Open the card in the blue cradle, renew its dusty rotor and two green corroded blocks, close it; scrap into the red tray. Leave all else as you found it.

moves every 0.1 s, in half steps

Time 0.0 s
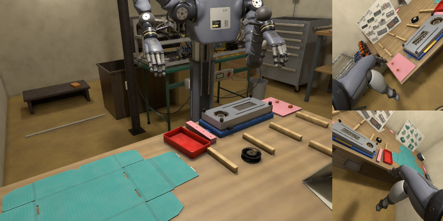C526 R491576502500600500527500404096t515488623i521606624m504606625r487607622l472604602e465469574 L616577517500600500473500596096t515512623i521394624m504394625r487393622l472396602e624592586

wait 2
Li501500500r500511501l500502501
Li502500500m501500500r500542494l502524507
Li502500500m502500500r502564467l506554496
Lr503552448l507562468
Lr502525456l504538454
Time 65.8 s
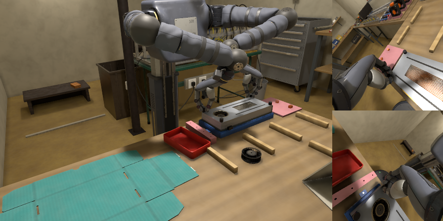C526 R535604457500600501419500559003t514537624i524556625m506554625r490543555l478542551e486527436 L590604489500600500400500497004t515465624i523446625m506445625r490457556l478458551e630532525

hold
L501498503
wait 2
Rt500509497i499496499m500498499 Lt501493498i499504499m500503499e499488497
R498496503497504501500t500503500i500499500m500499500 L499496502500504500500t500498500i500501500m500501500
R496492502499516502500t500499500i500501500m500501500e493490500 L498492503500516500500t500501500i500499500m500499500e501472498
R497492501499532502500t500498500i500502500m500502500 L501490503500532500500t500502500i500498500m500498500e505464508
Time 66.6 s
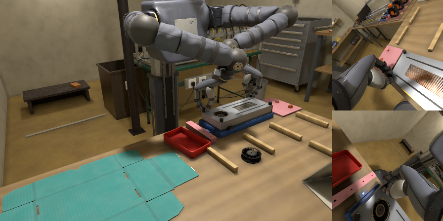C526 R535603457500600501422500563006t514535625i524557625m506554625r490543555l478542551e485526436 L590603489500600500400500502007t515466625i524444626m507445626r490457556l478458551e630529525

R499494502497564501500t500498499i500504500m500504500 L499494502500562500500t500503499i500497499m500496499e517464525
R499498502498592499500t500496500i500505500m500506500 L499498502500590500500t500504500i500495500m500494500
R498498499500602500500t501495499i500505500m500508500r500499502l500499501e416506494 L500498500500604500500t500505500i500493500m500493500r500501502l500501501
R498498499500606500500t501496500r500498506l500498503 L498498499500606500500t500502500i500494500r500502506l501502505
R500500500500606500500t501498500r500499505l500498505e410498504 L499500502500606500500r500502505l500502504
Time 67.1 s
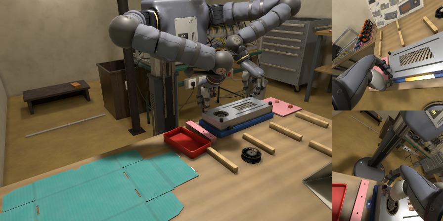C526 R535602457500600499491500600019t515529624i524563625m506563625r490541558l478541552e468527435 L590602489500600500432500573019t515471624i524437625m507437625r490458558l478460552e639520539

R499500502500606500500m501501500r500499507l501499503 L501500503500606500500i500499500r500503505l501502504
R500498500500606500500t500501500l501499505e409486516 L502500501499606502500r500502503l501502503
R500500500501602498500r500499504 L500500500499600502500r500501503l501501503
R500500500499578497500r500500502l501499504 L501498498499578502500
R499500502499554497500i500501500e466480512 L501498498499556502500e490456508
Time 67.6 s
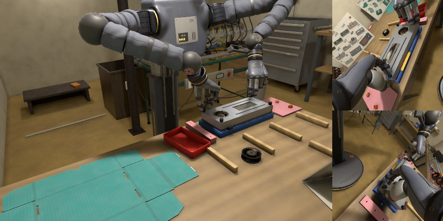C526 R535602457499600500570500572019t515529624i524564625m507564625r490540565l478539558e446524439 L589602490500600501510499599020t515471624i524436625m507436625r491461564l479462558e645511559

R498500499500544500500r500500501 L501500498500544500500r500499501l500499501
R498500499499542502500 L503502499502542501500r500499501e482456484
R500500500500542500500 L502500501502540501500r500499501e488474490
R502500501500536500500 L500498500500534500500l500500501e496490495
R499500502500530500500 L500500500500530500500e499498497
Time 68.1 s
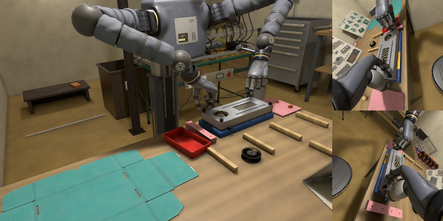C526 R534602457500600500594500535020t515529624i524565625m507564625r490540566l479539560e443517440 L590602490500600501552499586020t515471624i524436625m507436625r491460565l479461559e641502557

R499500502500528500500e495492504 L501502498500530500500e500502496
R500500500500528500500e486506503 L501500498498528499500
R500500500500528500500e489516502 L498498499498528499500
R499500502500528500500 L499500502500528500500
R500498500500528500500 L501500503502530501500e522564526
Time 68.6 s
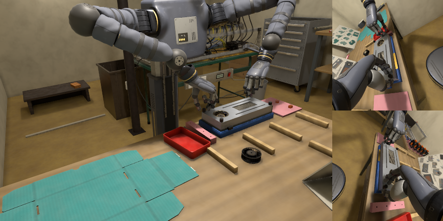C526 R534602457500600500600500510020t515529624i524565625m507564625r490540566l479539560e440518441 L590602489501600500572499569020t515471624i524436625m507436625r491460566l479461560e644509559

R500500500501538503500 L499500502500538500500e519572522
R500502500501554503500 L500500500500554500500e513578506
R501500498500568500500 L500500500500566500500e504576486
R499500497498580499500 L500502500500580500500
R501500498498594499500 L500502500500594500500
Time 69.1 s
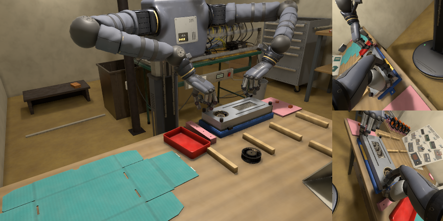C526 R534602457499600500591501458020t515529624i524565625m507564625r490540566l479539560e440528441 L590602490501600501597499522020t515471624i524436625m507436625r491460566l479461560e646528558

R501500498500602500500e584538475 L501500498500602500500e478518420
R501500498500606500500 L500500500500606500500
R500500500499606502500 L500500500500606500500e463500413
R501500503499606502500e618540490 L500500500501606498500
R501500503501606503500e618512497 L500498500501606498500
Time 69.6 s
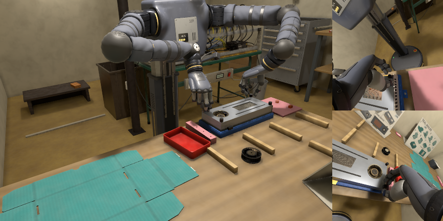C526 R535602457501600500515500401020t515529624i524565625m507564625r490540566l479539560e465539436 L590602489500600500573500432020t515471624i524436625m507436625r491460566l479461560e638530536

R499500502501606503500e618468501 L500500500501606498500e457484430
R500502500498590503500e597454504 L502504501499590497500
R502506501500564504500e561470505 L502506501499564497500
R499506502501536503500e530486505 L502508501500536500500
L498504499500514500500
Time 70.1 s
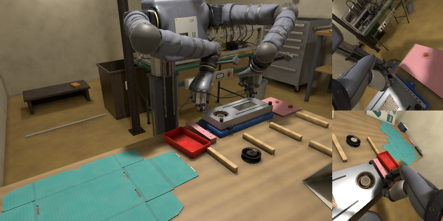C526 R535603457500600500448500414020t515529624i524565625m507564625r490540566l479539560e485533436 L590603489500600500512500401020t515471624i524436625m507436625r491460566l479461560e630528524

R499504502502504501500
R500502500
R501498498500500500500
R500498500
Rt500504500i500497500m500496500 Lt500497500i500504500m500505500
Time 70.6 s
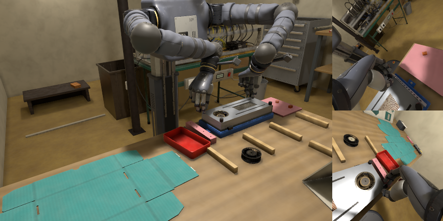C526 R534603457500600500447500415020t515529624i524565625m507564625r490540566l479539560e485533436 L590603489500600500511500401020t515471624i524436625m507436625r491460566l479461560e629528523

Rt500505500i500496500 Lt500496500i500505500
R500500500i500496500m500496500 Li500505500m500505500
Rt500504500i500496500m500495500 Lt500497501i500505500m500506500
Rt500504500i500496500 Lt500497500i500505500m500506500
Rt500499500i500496500m500495500 Lt500501500i500505500m500506500
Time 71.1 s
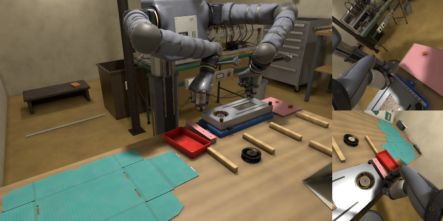C526 R534603457500600500447500415009t515534624i524560625m507558625r490540566l479539560e485533436 L590603489500600500511500401009t515467625i524442626m507443626r491460566l479461560e629528523

Ri500495500m500495500 Li500506500m500501500
Ri500497500m499500500 Lt500497500i500502500m499502499
Rt501506499i499499499m499499499r500500499l500500499 Lt501492498i499502498m499504497l500500499
Rt501511497i499497498m499497498r500500497l500500498 Lt501488497i498503498m499506497r500500497l501500497
R502500501500492500500t501509498i499498499m500498499l501500497e498492499 L500500500500494500500t501490497i499504498
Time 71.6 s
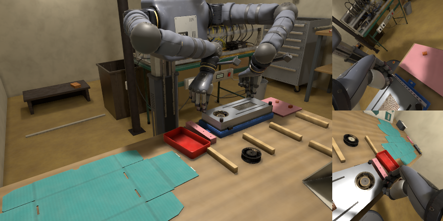C526 R534603457500600500447500415006t515534624i524557625m506555625r490540566l479539559e485533436 L590603489500600500511500401005t515466624i524446625m506446625r491460566l479461559e629528523

R500500500500456500500t501507498r500500497e493458496 L499500502500458500500i499505498
R498500499500420500500t501507498i499496499m500498499r500500497l501501497e470444495 L501500503500418500500r499500497l501500497
R498500499500402500500t501508498 L501498503500400500500e544510558
R500500500500396500500t501510497i499495498m500497498r500500497l500500498 L502498501500398500500t501489497r500500497
R500500500501396498500t501511497r500500497l500500498 L502500501500396500500t502487496m500505498r500499497l500500498e543500574
